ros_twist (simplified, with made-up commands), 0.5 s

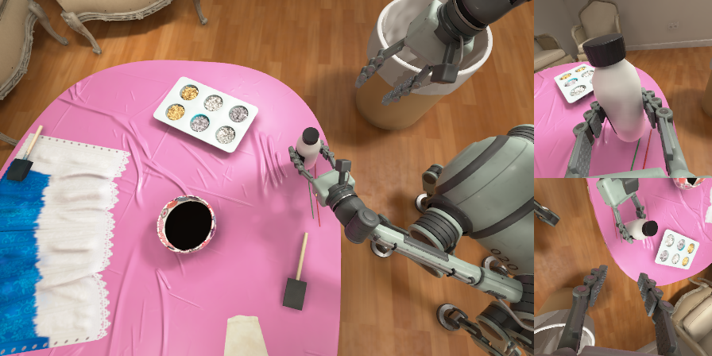R 503 167 280, 27 24 -93, 84 40 35, 56. L 549 296 102, 92 -25 -31, -26 -97 0, 54. Camera 360 547 732, 28 -19 -94, -63 -77 -4

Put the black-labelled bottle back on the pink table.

right_twist: {linear: {x: -0.064, y: -0.058, z: 0.024}, angular: {x: 0.19, y: -0.21, z: 0.01}}
right_gripper: {position: 0.056}
left_twist: {linear: {x: -0.031, y: 0.183, z: -0.060}, angular: {x: 0.00, y: 0.01, z: 0.42}}
left_gripper: {position: 0.045}
